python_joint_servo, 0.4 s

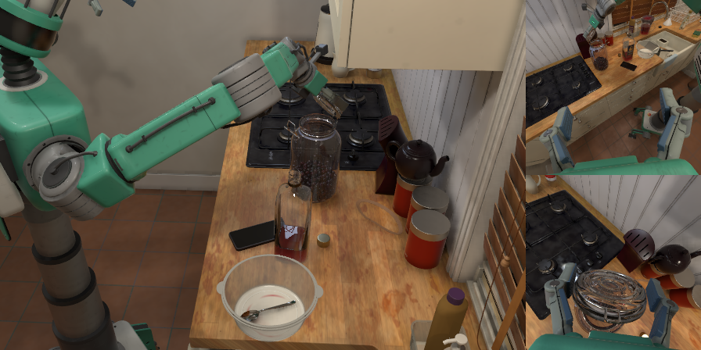R joints 121 24 51 82 -101 -48 -109, 736 -223 302, 70 -6 -71, -8 -100 0, 99. L joints 151 78 60 117 -37 -63 155, 398 298 472, 27 -79 -56, -91 -40 12, 116. Torso joints 441. Base. Camera -172 -1115 996, 48 63 -60, 79 -61 -1
right.servo_j([2.112, 0.422, 0.898, 1.427, -1.766, -0.837, -1.908])
right.gripper.move(0.099)
left.servo_j([2.637, 1.370, 1.044, 2.040, -0.645, -1.099, 2.712])
left.gripper.move(0.116)
torso.move(0.441)
base.move(0.000, 0.000, 0.000)

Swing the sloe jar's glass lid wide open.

right.servo_j([2.034, 0.347, 0.918, 1.182, -1.654, -0.807, -2.090])
right.gripper.move(0.096)
left.servo_j([2.635, 1.365, 1.043, 2.037, -0.643, -1.097, 2.711])
